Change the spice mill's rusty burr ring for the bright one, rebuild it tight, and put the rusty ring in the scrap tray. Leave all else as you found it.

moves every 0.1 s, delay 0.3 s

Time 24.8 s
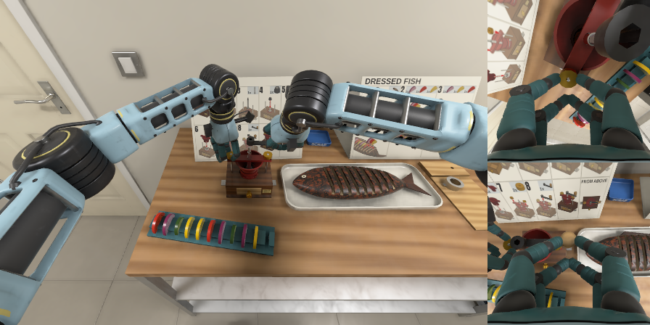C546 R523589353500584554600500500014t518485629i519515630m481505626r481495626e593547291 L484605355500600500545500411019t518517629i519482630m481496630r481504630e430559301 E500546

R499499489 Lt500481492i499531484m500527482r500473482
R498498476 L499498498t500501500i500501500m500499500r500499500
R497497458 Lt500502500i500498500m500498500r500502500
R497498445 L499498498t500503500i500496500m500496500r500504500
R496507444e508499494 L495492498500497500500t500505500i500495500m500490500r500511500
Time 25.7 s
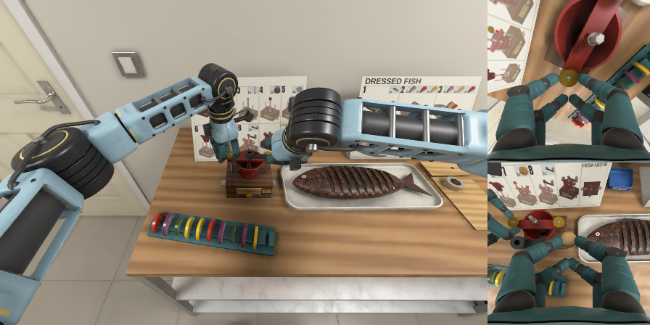C546 R522589334500583555600500501014t518485629i519515630m481505626r481495626e597547289 L483604355500600500547500412029t518522630i519477631m481488630r481512631e428558301 E500546

R499569491499501497500t500528485i500458468 L482488504496434494500r500502500
R499565491 L485491502495431494500
R499558492500501498500 L489496501494430495500
R500545494 L495502500492430497500
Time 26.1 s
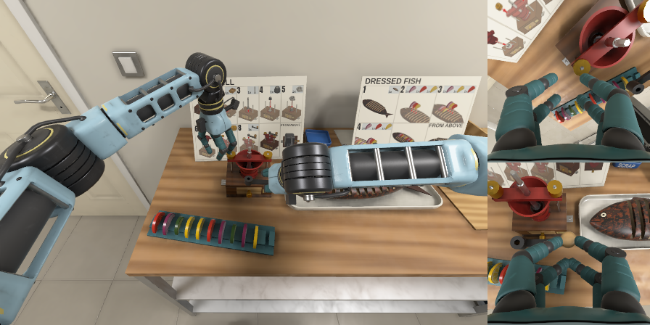C546 R521605328502584555600498499014t518485629i519515630m481505626r481495626e596553290 L478599356504600499581496441029t518522631i519477631m481479631r481521631e425557300 E500546

R500532496 L500508500491431497500
R500523498 L503511499490431497500
R500518498 L504512499489431496500m500499500
R500511498 L504512498489431496500
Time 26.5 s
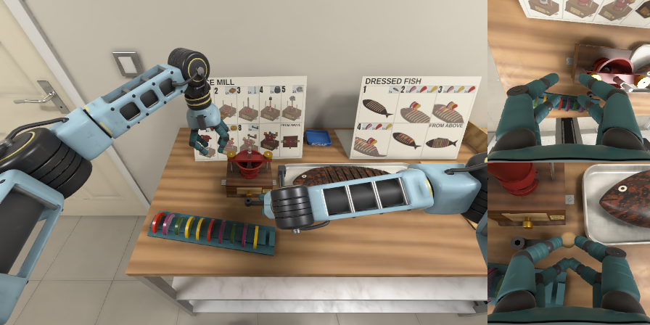C546 R521626325505584554600495498014t518485629i519515630m481505626r481495626e593563292 L475598357512599499597489520027t518522631i519478631m481479631r481522631e421558299 E500546

L504512498489434496500
L504513498492448497500
R500500499 L504512499494464498500
L502509499497481499500
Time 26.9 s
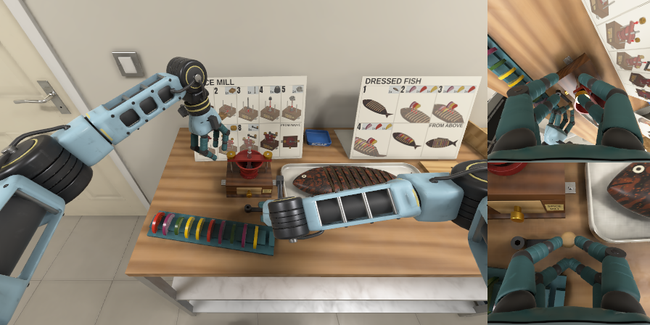C546 R521634325505584554600495498014t518485629i519515630m481505626r481495626e592566292 L476602357518598499541494591027t518522631i519478631m481478631r481522631e419562298 E500546

hold
hold
hold
L500499499500500500500
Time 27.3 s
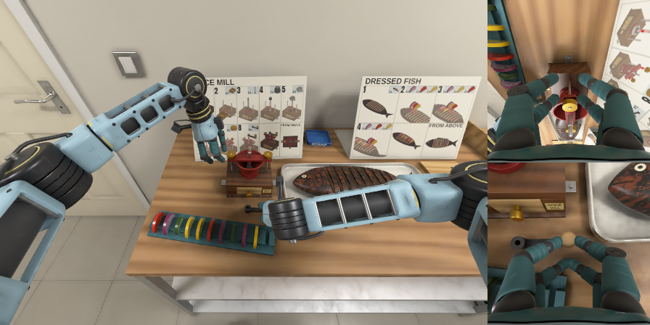C546 R521634325505584555600495498014t518485629i519515630m481505626r481495626e592566292 L477606357521598500502500600027t518522631i519478631m481478631r481522631e418564298 E500546

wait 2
Rt500515494i499475487m500482489r500518489
Rt500501500i500501500m500501500r500501500
Rt500498500i500502500m500502500r500498500
Rt500496500i500504500m500504500r500496500
Rt500493500i500506500m500510501r500489501
Rt500491501i500507501m500513503r500487503
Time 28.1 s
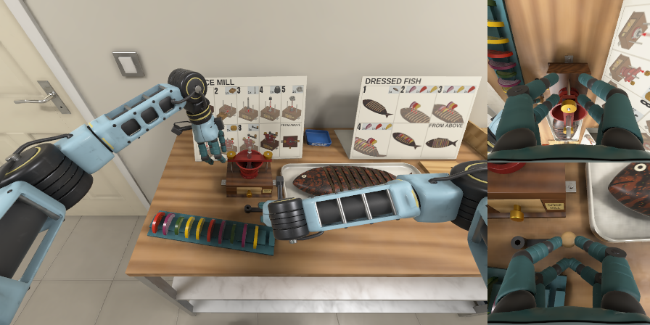C546 R521634325505584555600495498017t518483630i519517630m481507627r481494627e592566292 L477606357521598500500500600027t518522631i519478631m481478631r481522631e418564298 E500546

Rt500496501i500505501m500512503r500487503
R500499499i500502501m500509503r500491503
Rr500494502
Rm500504501
